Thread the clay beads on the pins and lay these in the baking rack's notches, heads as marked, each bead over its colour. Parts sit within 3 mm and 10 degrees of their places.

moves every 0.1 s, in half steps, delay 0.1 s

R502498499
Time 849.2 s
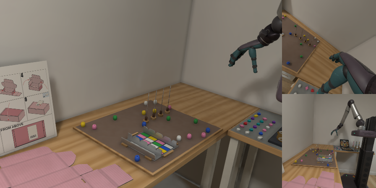C521 R620579563500600500428500569096t515488623i521606624m504606625r487607622l472604602e633451504

B504504500
B514513500
B524523500
R490502498 B530528500
B528526499
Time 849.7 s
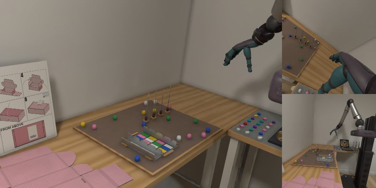C521 R611579563500600500428500569096t515488623i521606624m504606625r487607622l472604602e626451503

B518517499
hold
hold
hold
hold
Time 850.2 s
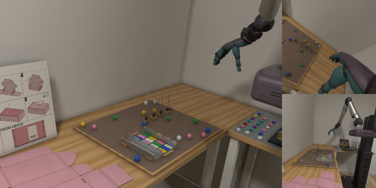C521 R603579563500600500428500569096t515488623i521606624m504606625r487607622l472604602e615451504

hold
hold
hold
hold
hold
Ri499500500m500495500r500499500
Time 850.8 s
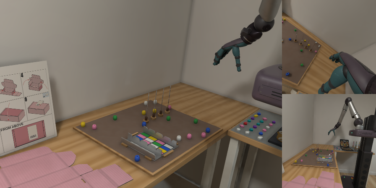C521 R602579563500600500428500569096t515488623i521606624m504606625r487607622l472604602e615452504

Ri497500500m500471496r500482501l500495503
Ri495500500m501446477r501452490l503467506
Ri495500500m502447460r502437461l507440489
Rm502468455r502455449l507442460
Rm501489470r501481460l502469454
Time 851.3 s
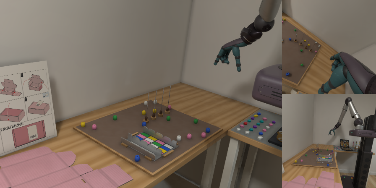C521 R602579563500600500428500569074t515488623i516605624m505549595r489547599l477556602e615452504

Rr501498480l501494468
Rl501501491
Rr500500495l501500498
Rr500500498l500500498
Rr500500498l500500498
hold
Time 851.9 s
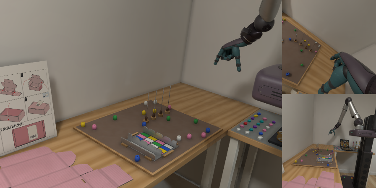C521 R602579563500600500428500569072t515488623i515605624m506544575r490540567l479539561e615452504

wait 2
R496504502t500504501i500492501
R489512505499502503500t500512502i500483502
R477528512497504503500t500511501i500484501
R462544519494508507500t500513500i500487500
R449560527492510508500t500510500i500488500
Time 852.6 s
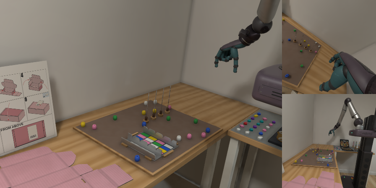C521 R600582565499600499429500570053t515499625i515589625m506544574r490540566l479539560e614453506

R438572532491512510500t500511500i500487500
R430580535491514510500t500512500i500489500
R427584537491514510500t500511500i500495500
R425586538490516513500t500510500i500497500
R425586538490516513500t500505500i500491499m500500499l500500499
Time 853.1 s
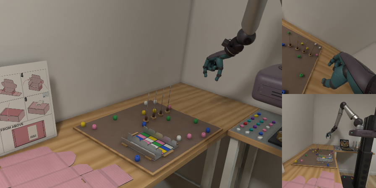C521 R587596571492599493435500576029t515516625i515575625m506543574r490540566l479539560e608464519

R425586538490516513500t500501500i500499500m501500500
R425586538492514512500t500507499i500492499m500500499
R425586538493514514500t500501500i500503501m500500501
R425586538493514514500i500503500
R425584538491516515500
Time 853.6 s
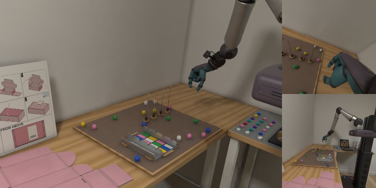C521 R571614579483598488443500582020t515522624i515570625m506543574r490540566l478539559e601481531

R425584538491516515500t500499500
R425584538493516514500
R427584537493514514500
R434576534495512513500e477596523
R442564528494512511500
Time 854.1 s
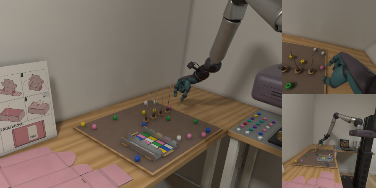C521 R556631587472595484451500587023t515520624i515574625m506543575r490540566l478539559e596500539

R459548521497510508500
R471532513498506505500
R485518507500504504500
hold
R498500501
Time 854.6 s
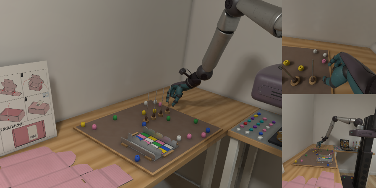C521 R548639590467593483456500590023t515520624i515574625m506543575r490540566l478539559e594512542

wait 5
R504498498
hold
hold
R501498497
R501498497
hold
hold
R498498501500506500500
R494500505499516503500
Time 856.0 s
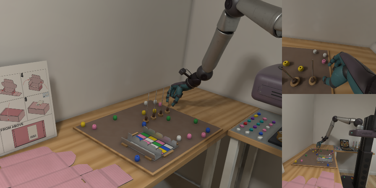C521 R548639590466593484456500590023t515520624i515574625m506543575r490540566l478539559e594512542

R487502510498528505500
R480502513497538508500
R474502516498544510500
R471500517499548512500
R466500517499548513500
